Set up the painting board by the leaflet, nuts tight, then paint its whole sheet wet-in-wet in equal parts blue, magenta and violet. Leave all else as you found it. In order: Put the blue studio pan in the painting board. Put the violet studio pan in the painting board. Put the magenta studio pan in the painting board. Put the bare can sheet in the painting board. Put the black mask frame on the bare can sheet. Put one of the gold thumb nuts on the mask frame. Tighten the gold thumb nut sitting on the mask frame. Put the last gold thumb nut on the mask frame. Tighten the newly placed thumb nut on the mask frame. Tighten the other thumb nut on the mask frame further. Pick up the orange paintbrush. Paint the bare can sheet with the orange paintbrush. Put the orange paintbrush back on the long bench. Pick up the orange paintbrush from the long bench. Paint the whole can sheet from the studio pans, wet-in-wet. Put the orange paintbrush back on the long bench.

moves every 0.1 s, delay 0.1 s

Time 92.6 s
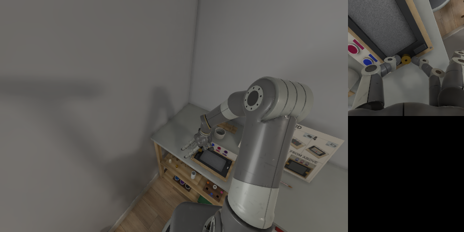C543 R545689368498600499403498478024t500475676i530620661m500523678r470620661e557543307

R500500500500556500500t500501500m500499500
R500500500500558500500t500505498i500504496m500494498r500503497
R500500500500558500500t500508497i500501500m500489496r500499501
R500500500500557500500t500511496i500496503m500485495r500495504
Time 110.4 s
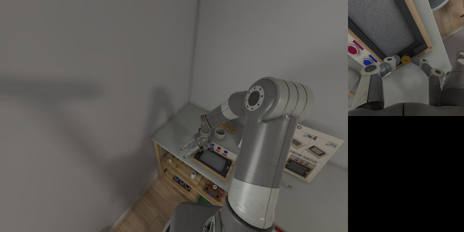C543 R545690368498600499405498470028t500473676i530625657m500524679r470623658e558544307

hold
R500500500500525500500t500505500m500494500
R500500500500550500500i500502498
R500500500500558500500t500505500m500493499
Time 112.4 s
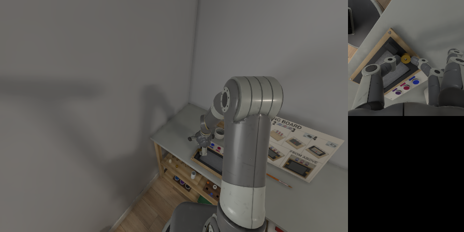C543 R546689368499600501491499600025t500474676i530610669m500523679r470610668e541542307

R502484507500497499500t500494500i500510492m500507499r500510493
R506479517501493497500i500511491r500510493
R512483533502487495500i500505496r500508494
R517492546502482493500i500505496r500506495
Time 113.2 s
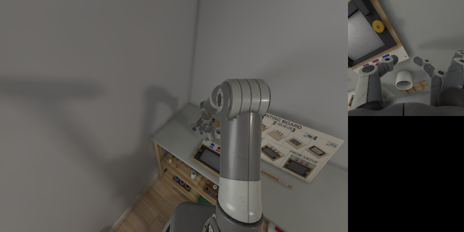C543 R556680394509599507457497590040t500467676i530621660m500531678r470624657e541547314

R521501557507478493500i500503497
R522501557508478494500
R521500557508478495500
R522500557509477495500i500503497
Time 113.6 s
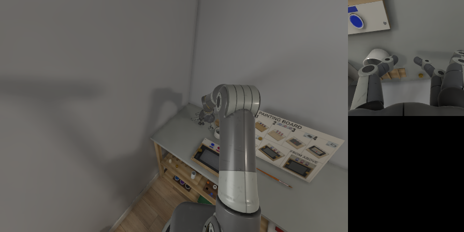C543 R567680422515597522426496567040t500467676i530619662m500531678r470624657e549560327

R522501556509477496500i500503497
R522501555509478497500i500503497
R521502552509480498500i500503497
R518503546509482499500i500503497
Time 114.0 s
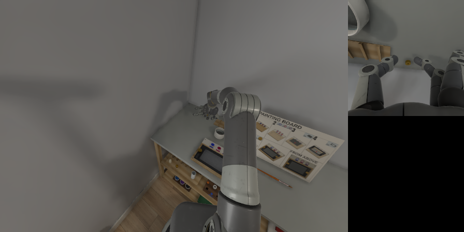C543 R575681444511593534409495542040t500467676i530618663m500531678r470624657e558570333

R515503537508485499500
R512503529506489499500i500505496
R506505518504493500500i500506495
R502507508503497501500
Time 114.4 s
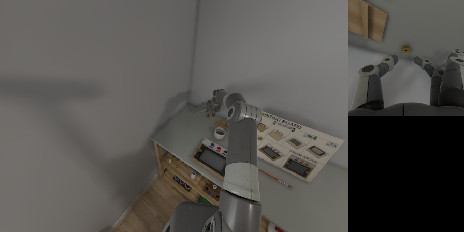C543 R582682461504590544402495520040t500467676i530616665m500531678r470624657e568585339

Ri500505496
R500501500i500505496
Ri500505496
Ri500503497
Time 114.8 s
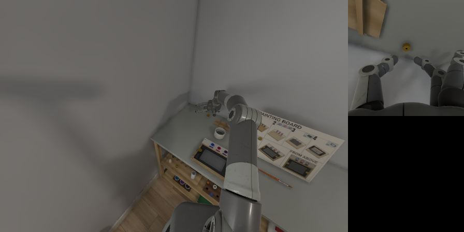C543 R583684463502588547402494517040t500467676i530622660m500531678r470624657e570588339

R499501501
R497509504501503499500
R496518506501506499500
R497521505
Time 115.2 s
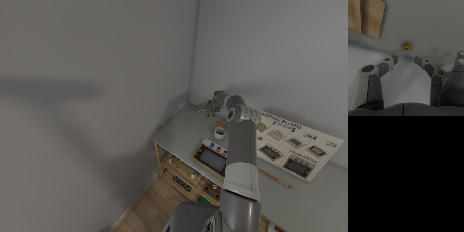C543 R582687464504588547402494520040t500467676i530624657m500531678r470624657e567590341

R499517502
R501514499
R500511499500500500500
R500509500
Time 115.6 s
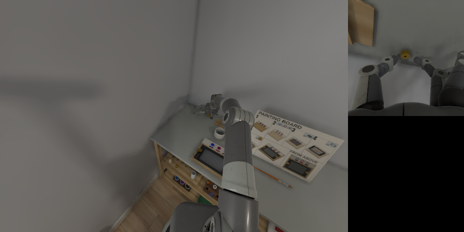C543 R582694465506588547403494522040t500467676i530624657m500531678r470624657e567594342

R500506500
R500504500
hold
Rt500499500
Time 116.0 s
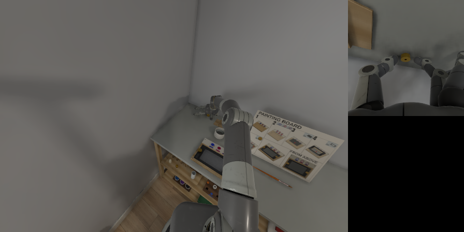C543 R582695465506588547403495522039t500468676i530624657m500531678r470624657e567595343

hold
Rt500504500m500496500
Rm500495500
hold
Rt500505500m500495500
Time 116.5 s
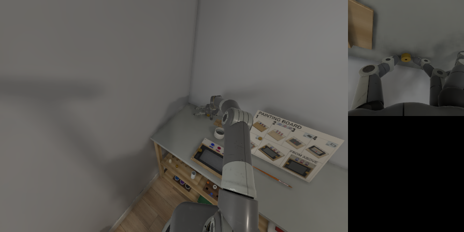C543 R582695465506588547403495522034t500470676i530624657m500527678r470624657e566595343

Rm500495500
Rt500505500m500495500
R498503499t500505500m500495500
Rm500495500
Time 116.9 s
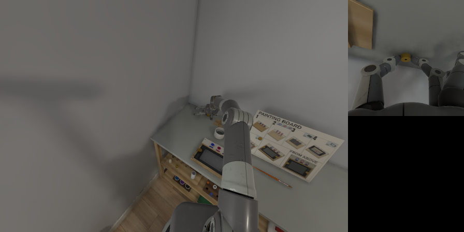C543 R582695465506588547403495522025t500474676i530624657m500522678r470624657e567595343

Rt500501500m500499500
Rt500505498i500498502m500492497r500498502
Rt500510497i500493506m500485494r500494505
Rt500513495m500480491r500493506
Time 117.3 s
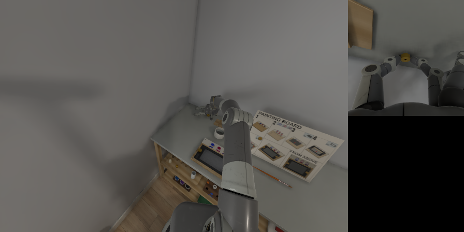C543 R582695465506588547403495522022t500475676i530624658m500520678r470623658e567595343

Ri500492506m500481492r500492506
Rt500513496i500492506r500492506
Ri500492506m500481493r500492506
Ri500492505r500492505
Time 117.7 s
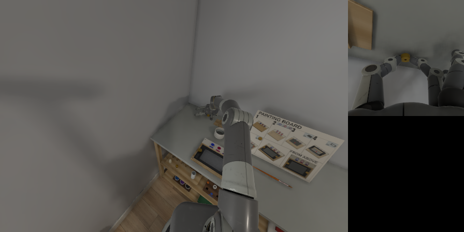C543 R582696465506588547403495522020t500476675i530614666m500519677r470614665e567595343

Ri500492505r500492505
R498502499i500492505r500492505
R496502494i500492505r500492505
R493502488i500492504r500492504
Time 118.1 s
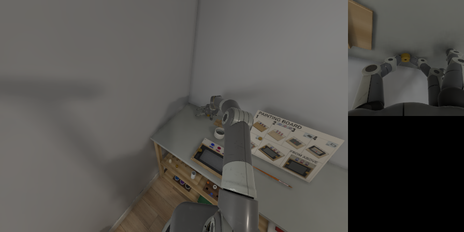C543 R582696465506588547403495522020t500476675i530604672m500519678r470604671e567595343

R491502483r500493503
R490502482
R491502485i500496502r500496502
R494502490
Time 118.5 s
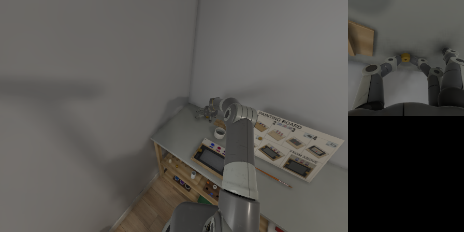C543 R578696458506588548403494522020t500476675i530598675m500520678r470597675e566587340

R497502495
hold
hold
hold
Rt500506498i500499500m500490496
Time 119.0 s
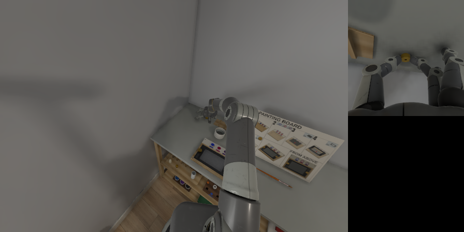C543 R577695457505588548403494523020t500477675i530596676m500520678r470594677e565585339

Rt500499500i500501500m500499500
Rt500498500i500501500m500501500
R501501499t500497500i500500501m500502500
R501498499t500496500i500499500m500503499
R500492500t500492500i500504498m500509499r500509496
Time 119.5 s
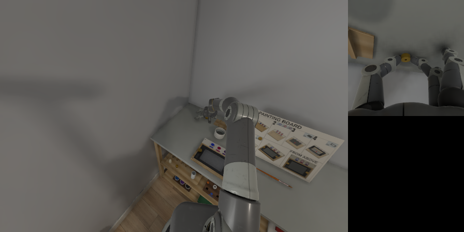C543 R577695457505588547403494523024t500475675i530597676m500522678r470594677e565584339

R500479500499501500500i500516490m500508500r500519490
R500469501497501500500t500495501i500517490r500523486
R501470502493503501500i500516489r500519487
R501479502489506502500i500514489r500512491
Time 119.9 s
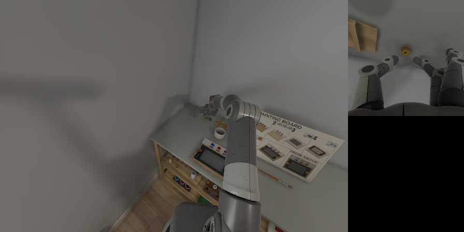C543 R577687457506589546403494524038t500468675i530609669m500530678r470611668e565581338

R499494501491505502500i500511491r500507494
R498504501495502501500i500508494r500504496
hold
Rr500505496
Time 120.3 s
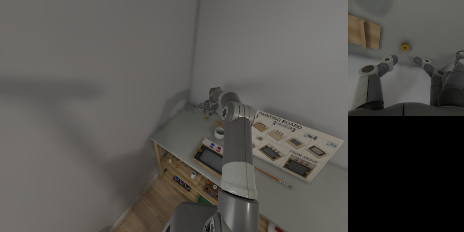C543 R577683457506594534405495530040t500467676i530624657m500530678r470621661e562586341

Rr500505496
hold
R500502500r500501499
R500510499500501500500
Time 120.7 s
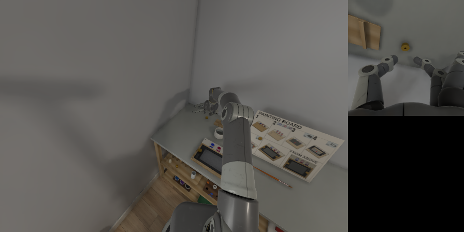C543 R577683457506594534405495530040t500467676i530625657m500530678r470624657e562586341

R499519499
R499521500
R500518500r500502498
R500514499
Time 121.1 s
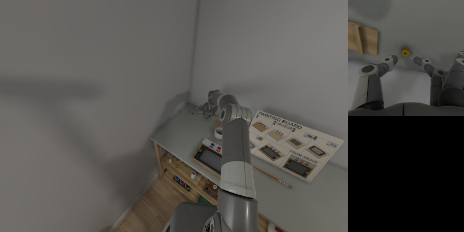C543 R577690457506594534405495531040t500467676i530625657m500530678r470623658e562589342

R500511500
R500509500
R500507500
hold
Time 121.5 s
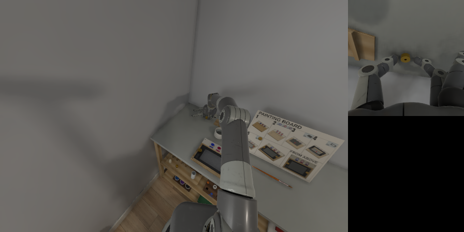C543 R577695457506594534405495531040t500467676i530624657m500530678r470623659e562592343

hold
Rt500505500m500496500r500502498
hold
Rm500495500
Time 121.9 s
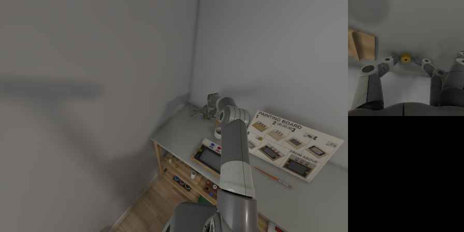C543 R577695457507594534405496531035t500469676i530624657m500528678r470622659e562592343

R499504500t500505500m500496500
Rt500505500m500496500
Rm500496500
Rt500505500m500496500
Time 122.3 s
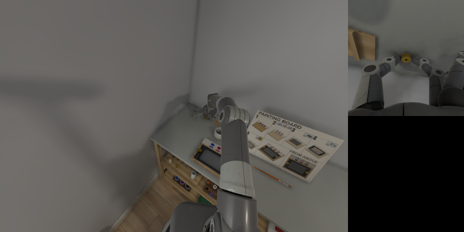C543 R577695457507594534405496531028t500473676i530624657m500524678r470622660e562592343

Rt500505500m500495500
Rt500505500m500495500
Rt500502499m500496499
Rt500507498i500497502m500489496r500499500
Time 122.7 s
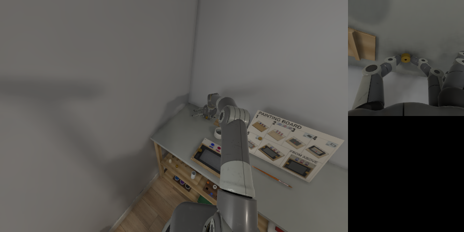C543 R577695457507594534405496531023t500475676i530624657m500521679r470622660e562592343

Rt500512495i500493506m500482492r500496504
Rt500513495i500492506m500481492r500493506
Rt500514495i500492506m500481492r500493505
Rt500513496i500492506r500493505
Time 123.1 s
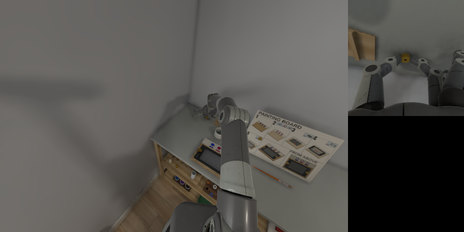C543 R577696457507594534405496531020t500476675i530617663m500519677r470616664e562592343

Ri500492505r500493505
Ri500492505r500493505
R498500500i500492505
R498496500i500492505r500498501
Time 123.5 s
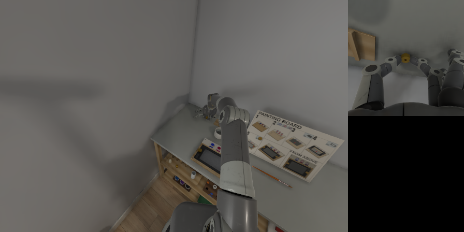C543 R577696457507594534405496531020t500476675i530608669m500519677r470608670e562592343

R499484499500501500500i500492505r500501499
R501467496500502500500t500509497i500492504m500487495
R501459487500507500500t500507498m500489496r500498501
R502461474500516500500t500506498m500491497r500496502
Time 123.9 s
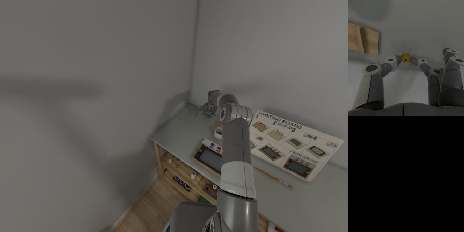C543 R577684454508594534407495536020t500476675i530597675m500520677r470607671e561583339

R502468461499524500500i500497501
R503477450499530500500t500508498m500488496r500496502
R503487444499535500500t500509497m500486495r500496502
R504495440499537500500t500510497m500484494r500496502
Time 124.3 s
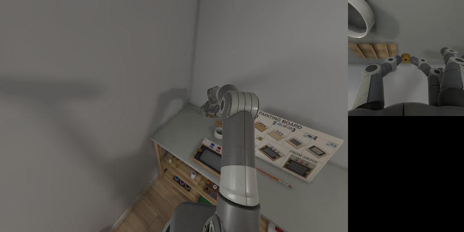C543 R578673434521594528430495572020t500476675i530594676m500520678r470602673e550562329

R504498439498538500500t500511496m500482493r500496502
R504499439498538500500t500513495m500480492r500497501
R504500439498538499500r500497501
R504500438498538499500t500512496r500497501
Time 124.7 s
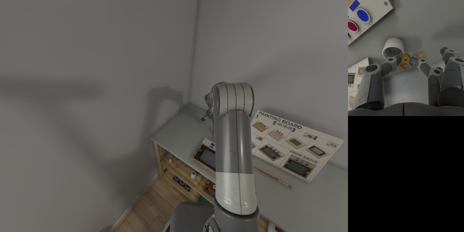C543 R580673410531594514473494596020t500477675i530594676m500520678r470597675e540553322

R505500438498539499500
R506500439498538500500
R505500439498538500500
R505500439498538500500
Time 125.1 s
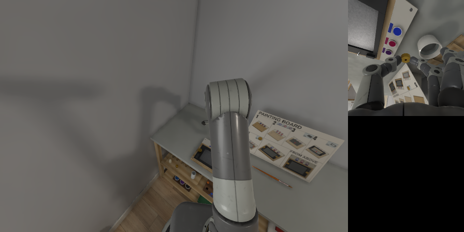C543 R582673379533594492537495593020t500477675i530594676m500520678r470595676e532546313

R505501439498538500500e494492489
R506502440499538500500
R506505443499535500500
R505508448498532500500
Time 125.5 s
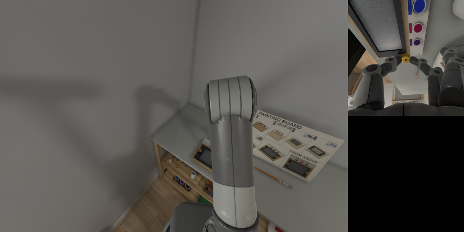C543 R584674353523594476580495559020t500477675i530594676m500520678r470595676e531542307

R504512457498527500500
R503515469499519500500
R502515481499511500500
R501513492499505500500
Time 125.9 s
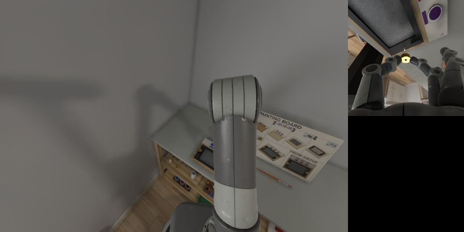C543 R584679339515594469594496534020t500477675i530594676m500520678r470595676e532542307

R500509498t500510497m500483494r500499500
R500503500t500506498i500499500m500489496r500498501
Rt500505499m500491497
hold
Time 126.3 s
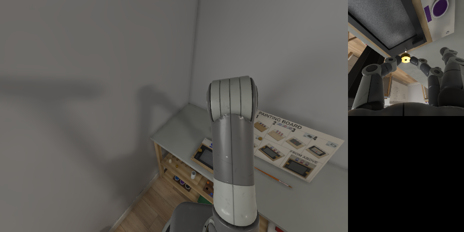C543 R585682338514594468595496531020t500476675i530594676m500520678r470594676e533544310

Ri500501500
R500502500r500501500
R500505501501500499500
R500508501
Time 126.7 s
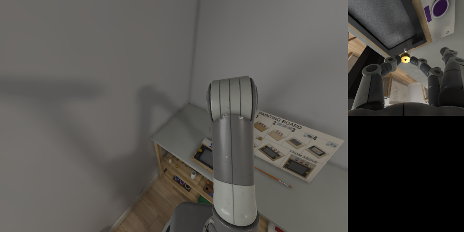C543 R585683338515594468595495531021t500476676i530594676m500520678r470595677e532544310

R500509500501500500500
R500509500
R500508500
R500508500
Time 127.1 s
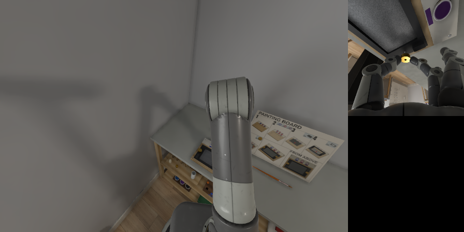C543 R585687338515594469595495531021t500476676i530594676m500520678r470595677e532545312

R500507500
R500504500
hold
Rt500507497m500489496
Rt500508497m500487495
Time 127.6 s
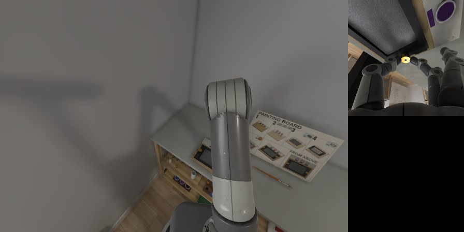C543 R585689338515594469595495531021t500476676i530594676m500521678r470595677e533547314

Rt500510497m500485495
Rt500505499m500492498
Rt500500501m500500501
Rt500498500m500502500
Rt500497500m500502500
R501501500503500501500
R501500499507500503500
R501499498510500504500
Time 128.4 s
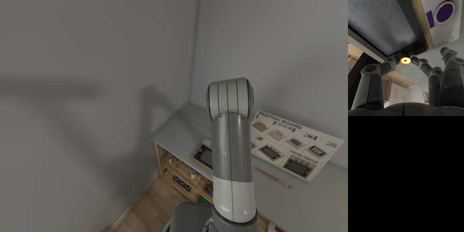C543 R585689338514595472595495531026t500473676i530594676m500522678r470595677e533546313

R501499498510501504500t500501500i500507497m500501500r500507496
R500499498510501505500t500501500i500513494r500512493
R501500498511500505500i500517491m500502500r500517490
R501500498511500505500i500519487r500516490
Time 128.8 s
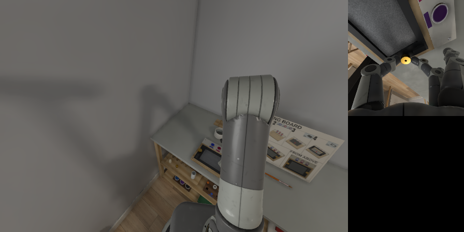C543 R585689338507599489595497530026t500474676i530606671m500523678r470605671e542540304

R501500498510500505500i500515489r500514491
R501499499508500504500r500511492
Ri500505496
hold
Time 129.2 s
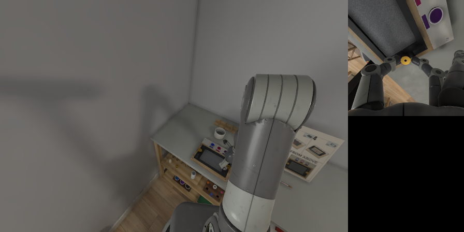C543 R585689338501600500595499530028t500474676i530621660m500524678r470621661e548537299

hold
hold
R500501500500525500500t500505500i500503497m500495500r500503497
R500501500500550500500
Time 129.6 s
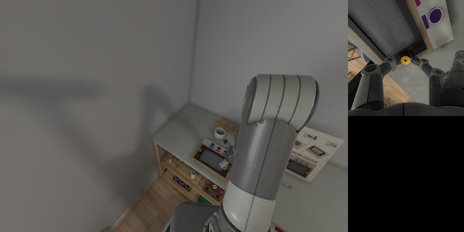C543 R585689338501600500599499514026t500474676i530622659m500524678r470622659e547537300

R500500500500557499500t500500499m500495500
R500500499500557499500t500502499i500501499m500496499r500501499
R500500500500557499500t500506498i500496503m500492497r500496504
R499500500500558500500t500510497i500493506m500487495r500493506
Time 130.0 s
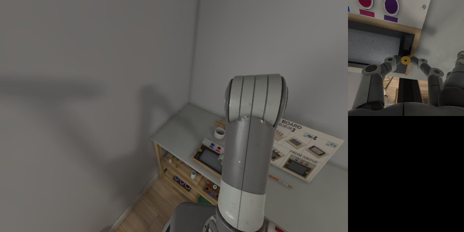C543 R585689337501600499574498432022t500475676i530623658m500521678r470624657e538540304

R499500500500557500500t500510497i500492506m500486494r500493506
R500500500499553500500t500510497i500492506m500485494r500492506
R500500500499533500500i500492506r500492506
Ri500492505r500492506
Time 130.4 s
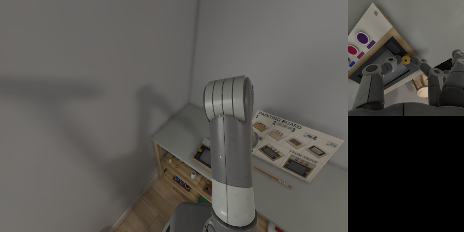C543 R585689337500600497512497401020t500477676i530615664m500520678r470616664e531543309

Ri500492505r500492505
Ri500492505r500492505
Rt500507498i500495503m500489496r500495503
Rt500502499i500501499m500496499r500502499
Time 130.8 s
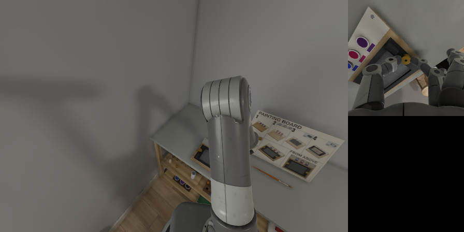C543 R585690337500600497509497400020t500477676i530606670m500520678r470606671e530544310

Rt500499500i500505497m500501500r500505497
R500499500500499500500t500498500m500502500r500505497
R500500500500494500500t500498500m500502500
R500500500500474500500t500498500
